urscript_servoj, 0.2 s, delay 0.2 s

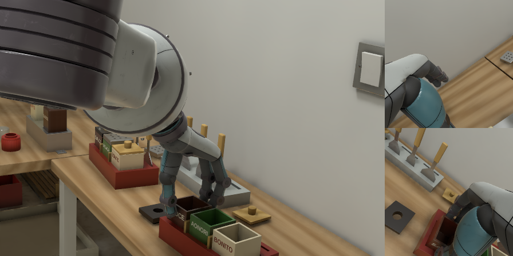R joints 126 61 -118 122 48 -52 67, 672 -227 77, 0 -1 -100, 98 20 0, 58, tips 24 18 154, 30 97 156, 6 95 156. L joints 36 70 13 119 68 -87 23, 602 500 264, 0 0 -100, -100 0 0, 119, tips 21 14 152, 30 -130 154, 6 -130 154. Torso joints 459. Base. Camera 221 -1101 516, 43 85 -29, 90 -43 7
servoj([2.2017, 1.0616, -2.0644, 2.1270, 0.8411, -0.8993, 1.1710]) # right
rq_move(131) # right
set_thumb([0.024, 0.018, 0.154]) # right
set_index([0.030, 0.097, 0.156]) # right
set_middle([0.006, 0.095, 0.156]) # right
servoj([0.6247, 1.2276, 0.2344, 2.0839, 1.1814, -1.5110, 0.4065]) # left
rq_move(0) # left
set_thumb([0.021, 0.014, 0.152]) # left
set_index([0.030, -0.130, 0.154]) # left
set_middle([0.006, -0.130, 0.154]) # left
set_torso([0.459])
set_base([0.000, 0.000, 0.0000])

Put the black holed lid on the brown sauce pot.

servoj([2.2796, 1.0761, -2.0507, 2.1479, 0.9366, -0.9355, 1.1197]) # right
rq_move(97) # right
set_thumb([0.021, 0.011, 0.154]) # right
set_index([0.030, 0.105, 0.155]) # right
set_middle([0.006, 0.105, 0.155]) # right
servoj([0.6269, 1.2291, 0.2365, 2.0840, 1.1837, -1.5122, 0.4065]) # left
set_torso([0.457])
set_base([0.000, 0.000, 0.0001])
